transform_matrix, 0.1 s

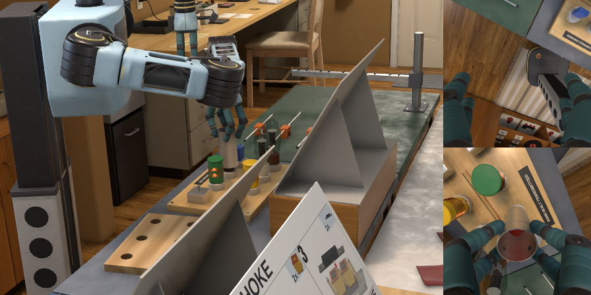R 367 79 141, 0 0 -100, -58 82 0, 29, tips 19 -22 130, 19 23 131, -19 22 131, -19 -23 130. L 272 334 285, 0 0 -100, 0 -100 0, 112, tips 19 66 131, 19 -66 131, -19 -66 131, -19 66 131. Base. Camera 343 -1697 754, 0 94 -34, 100 -2 -5
right matrix: -0.817 -0.577 0.001 0.367 -0.577 0.817 -0.002 0.079 0.001 -0.002 -1.000 0.141; gripper: 0.029; thumb: 0.019 -0.022 0.130; index: 0.019 0.023 0.131; middle: -0.019 0.022 0.131; ring: -0.019 -0.023 0.130
left matrix: 1.000 0.000 -0.002 0.272 0.000 -1.000 0.002 0.334 -0.002 -0.002 -1.000 0.285; gripper: 0.112; thumb: 0.019 0.066 0.131; index: 0.019 -0.066 0.131; middle: -0.019 -0.066 0.131; ring: -0.019 0.066 0.131
base: 0.000 0.000 0.000

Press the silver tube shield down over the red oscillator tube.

right matrix: -0.817 -0.576 0.001 0.366 -0.576 0.817 0.001 0.079 -0.002 0.000 -1.000 0.137; gripper: 0.014; thumb: 0.019 -0.012 0.127; index: 0.020 0.006 0.125; middle: -0.018 0.005 0.125; ring: -0.018 -0.006 0.124
left matrix: 1.000 0.000 -0.002 0.272 0.000 -1.000 0.001 0.334 -0.002 -0.001 -1.000 0.285
